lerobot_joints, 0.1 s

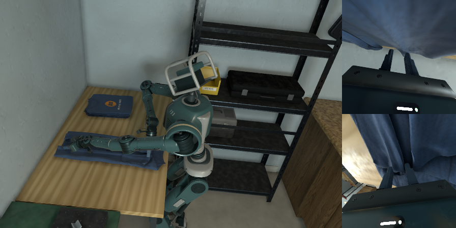R joints 78 33 -115 135 50 -52 -65, 238 -13 832, 0 43 -90, -4 -90 -43, 32. L joints 69 -7 -99 20 38 -14 -125, 755 -2 830, 82 -25 -51, 29 96 0, 30. Torso joints 390. Base. Camera 111 1297 2025, 1 -83 -55, -99 -8 9
{"right_j1.pos": 78.3, "right_j2.pos": 32.8, "right_j3.pos": -115.3, "right_j4.pos": 135.3, "right_j5.pos": 49.6, "right_j6.pos": -52.1, "right_j7.pos": -64.7, "right_grip.pos": 29, "left_j1.pos": 68.5, "left_j2.pos": -7.4, "left_j3.pos": -99.4, "left_j4.pos": 20.0, "left_j5.pos": 38.4, "left_j6.pos": -14.3, "left_j7.pos": -124.6, "left_grip.pos": 27, "t1.pos": 390.4, "forward.pos": 0.0, "left.pos": 0.0, "turn_left.pos": 0.0}

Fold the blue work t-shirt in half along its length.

{"right_j1.pos": 78.4, "right_j2.pos": 32.8, "right_j3.pos": -115.2, "right_j4.pos": 135.4, "right_j5.pos": 49.6, "right_j6.pos": -52.2, "right_j7.pos": -64.7, "right_grip.pos": 29, "left_j1.pos": 68.4, "left_j2.pos": -8.1, "left_j3.pos": -99.5, "left_j4.pos": 19.2, "left_j5.pos": 39.1, "left_j6.pos": -14.0, "left_j7.pos": -125.2, "left_grip.pos": 27, "t1.pos": 390.4, "forward.pos": 0.0, "left.pos": -0.2, "turn_left.pos": 0.0}
